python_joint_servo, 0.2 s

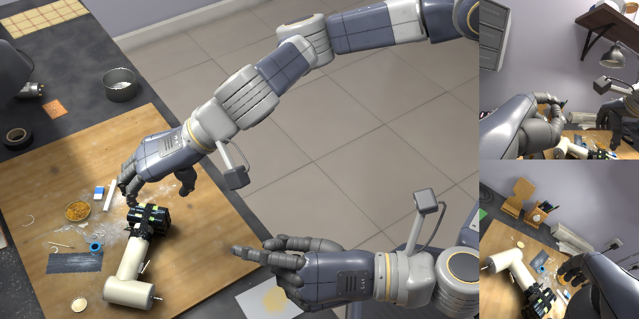R joints 45 64 -68 86 24 -84 45, 612 -316 160, 4 -16 -99, 93 -36 10, 66, tips 11 11 124, 21 94 125, 4 91 125, -13 88 122, -28 87 109. L joints -79 60 95 96 23 -61 -33, 540 -116 215, 24 -86 -44, -92 -6 -39, 0, tips 33 -78 94, 29 -110 121, 5 -41 64, -9 -38 59, -22 -37 55. Torso joints 525. Camera 776 155 802, -36 -55 -75, -84 55 1
right.servo_j([0.793, 1.114, -1.183, 1.494, 0.417, -1.464, 0.789])
right.gripper.move(0.066)
right.move_thumb(0.011, 0.011, 0.124)
right.move_index(0.021, 0.094, 0.125)
right.move_middle(0.004, 0.091, 0.125)
right.move_ring(-0.013, 0.088, 0.122)
right.move_little(-0.028, 0.087, 0.109)
left.servo_j([-1.376, 1.047, 1.660, 1.681, 0.408, -1.059, -0.578])
left.gripper.move(0.000)
left.move_thumb(0.033, -0.078, 0.094)
left.move_index(0.029, -0.110, 0.121)
left.move_middle(0.005, -0.041, 0.064)
left.move_ring(-0.009, -0.038, 0.059)
left.move_little(-0.022, -0.037, 0.055)
torso.move(0.525)

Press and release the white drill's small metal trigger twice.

finish()
